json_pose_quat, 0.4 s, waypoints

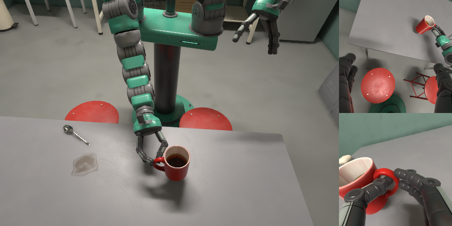R 864 113 98, 87 39 -30, 33 -91 -24, 3, tips 0 -12 145, 12 5 145, -12 11 146. L 487 380 320, 62 -11 -78, 21 -93 29, 126, tips 0 75 145, 12 -74 147, -12 -74 147. Camera 1205 196 717, -66 -8 -75, -18 98 5
{"right": {"position": [0.864, 0.113, 0.098], "rotation": [0.196, -0.802, -0.067, -0.560], "gripper": 0.003, "thumb": [0.000, -0.012, 0.145], "index": [0.012, 0.005, 0.145], "middle": [-0.012, 0.011, 0.146]}, "left": {"position": [0.487, 0.380, 0.320], "rotation": [0.107, 0.932, 0.149, 0.313], "gripper": 0.126, "thumb": [0.000, 0.075, 0.145], "index": [0.012, -0.074, 0.147], "middle": [-0.012, -0.074, 0.147]}}

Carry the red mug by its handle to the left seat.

{"right": {"position": [0.804, 0.247, 0.100], "rotation": [0.207, -0.799, -0.072, -0.560], "gripper": 0.000, "thumb": [0.000, 0.008, 0.134], "index": [0.012, -0.010, 0.138], "middle": [-0.012, -0.008, 0.137]}}
